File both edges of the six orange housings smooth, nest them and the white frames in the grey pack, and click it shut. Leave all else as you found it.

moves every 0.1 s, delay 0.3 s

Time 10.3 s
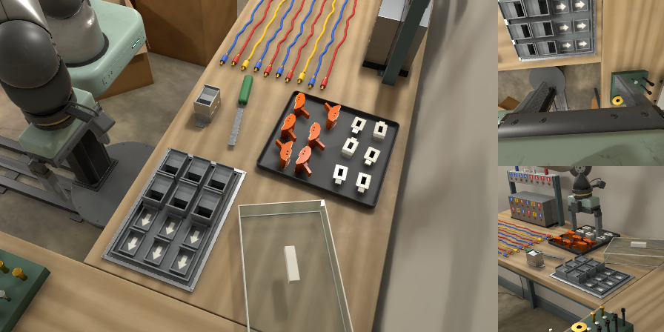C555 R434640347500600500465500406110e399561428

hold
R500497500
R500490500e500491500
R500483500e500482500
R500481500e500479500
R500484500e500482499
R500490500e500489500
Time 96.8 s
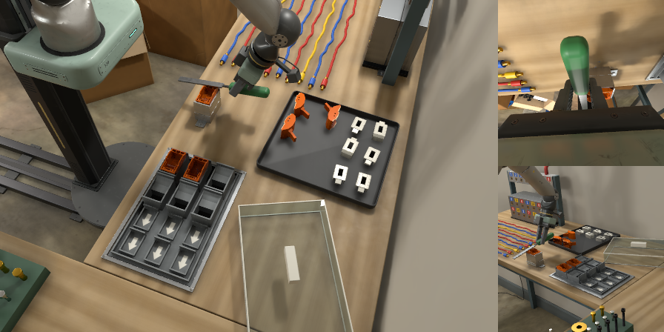C555 R492684439458589515465500406026e450573438

R523496489499499498500
R503498496499499497500
R483502504e487487499
R474503507499500497500e483483500
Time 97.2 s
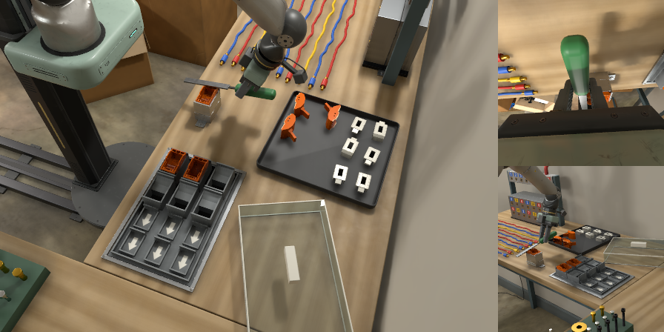C555 R500683435460590515465500406026e452575438

R477503506
R495500498499499498500
R515498490499499498500
R525497486498499498500
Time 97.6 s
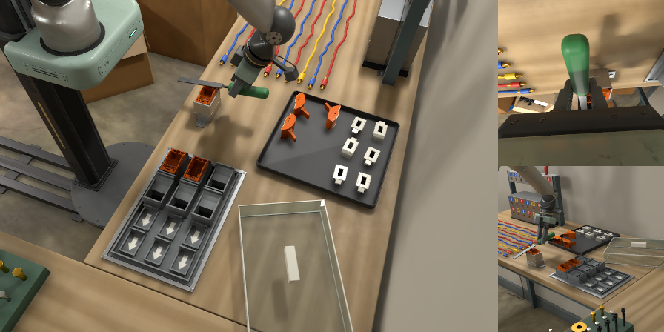C555 R492683437463592514465500406026e447570438

R525498487
R517504496501500504500
R508510504504500509500
R503508505503500507500
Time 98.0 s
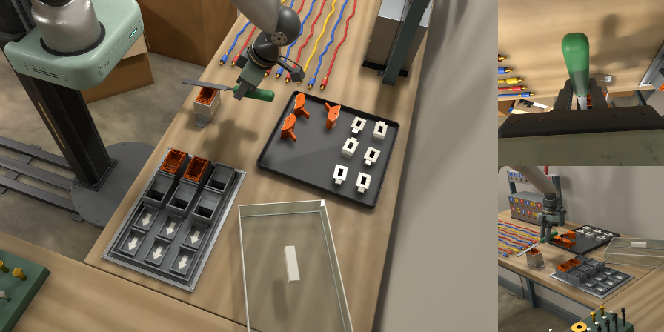C555 R498682434464593513466499406026e448571438

hold
hold
hold
hold
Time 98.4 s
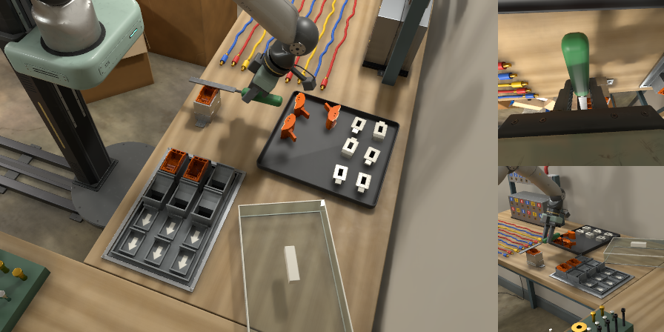C555 R501685434456588516466500406025e455580436

R506509500502500504500
R510517501503500507500
R498513505502500505500
R482502508
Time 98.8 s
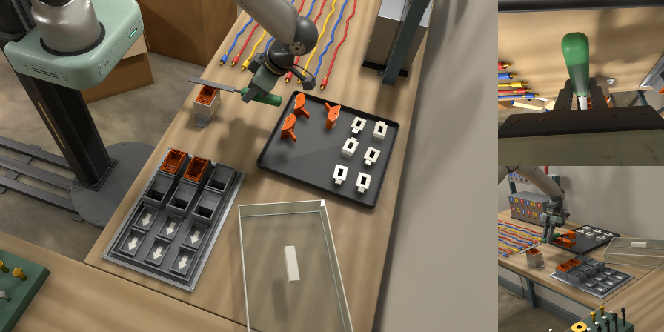C555 R501685434456588516466500406025e455579436

R474497510499500497500
R477498509
R496500501499500498500
R517502492
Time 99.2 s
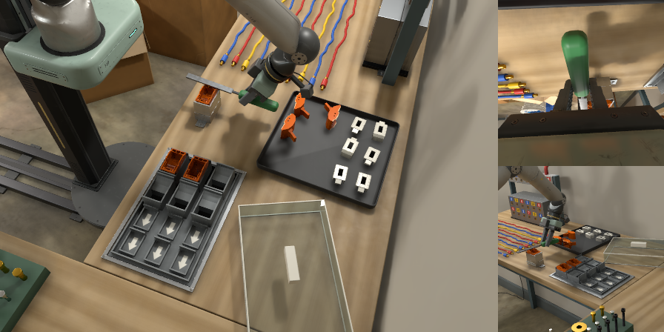C555 R497689437451585518466500406026e456581436

R526504489500500498500
R523503490499500497500
R503500496
R483498504499500498500e487484498
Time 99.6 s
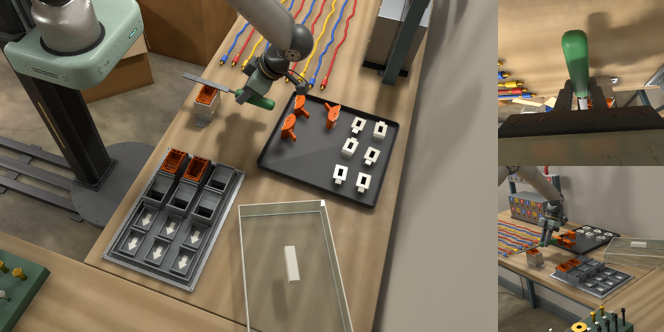C555 R499689436453586517465500406026e456581437

R474496507499500497500
R477496506
R496499498499499498500
R515501490
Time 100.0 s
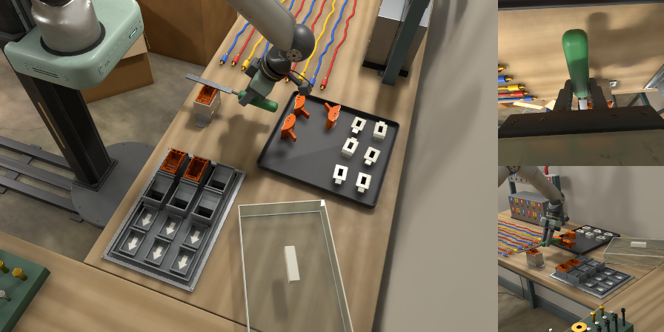C555 R498689436455588517465500406026e456581436

R524503487499500498500
R522503489
R503500496499500498500
R483498503499500498500
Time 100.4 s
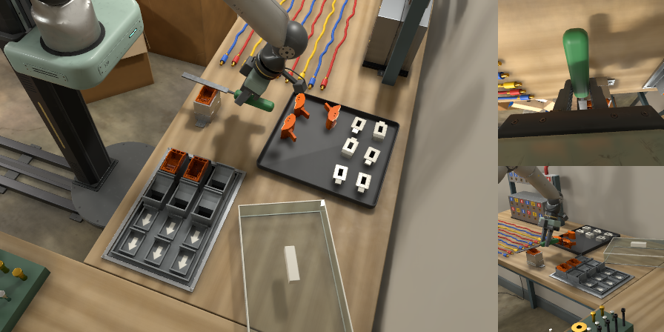C555 R498688434457589516465500406026e453578436

R473497505499500497500
R475498502
R493500492500500499500
R513502484500500498500
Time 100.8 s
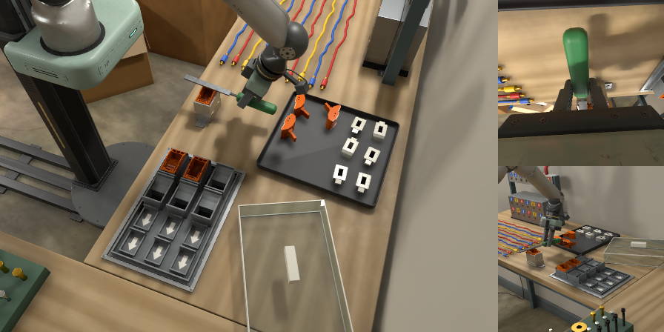C555 R497688433460591514465499406026e453578436

R522503479499500498500
R518503479499500498500
R499503486499500497500
R479503494498500496500
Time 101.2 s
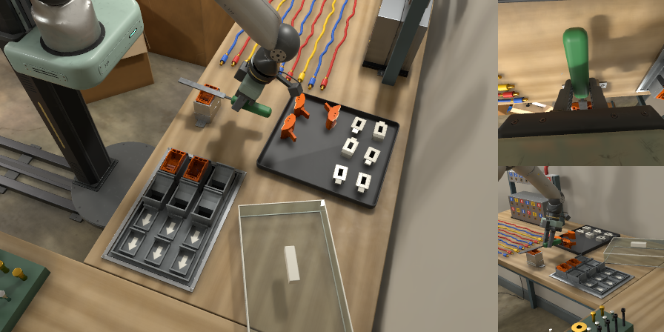C555 R497688429462591514465500406026e450576434

R471501502498499496500
R477498507499499497500
R497500502499500498500
R516503494
